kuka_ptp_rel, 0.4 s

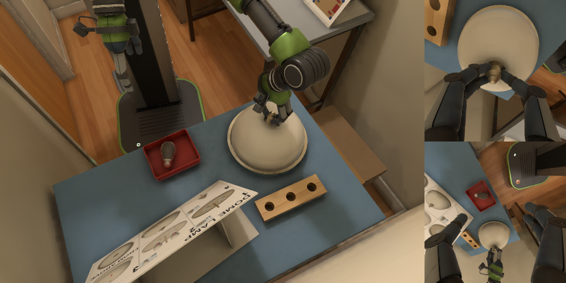R joints -47 4 110 -32 -89 -130, 418 51 331, 0 0 -100, -99 17 0, 100, tips 0 -59 146, 12 58 147, -12 58 147. L joints 22 25 51 9 -110 15, 514 385 148, 7 5 -100, -80 -60 -8, 13, tips 0 16 145, 12 -15 146, -12 -15 146. Torso joints 842. Base. Camera 933 168 868, -46 5 -89, 20 98 -5

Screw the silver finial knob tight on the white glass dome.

R: GRIP(100.0)
L: PTP_REL {A1 -4.45, A2 -3.24, A3 4.92, A4 -24.73, A5 7.58, A6 -44.12}
L: GRIP(0.0)
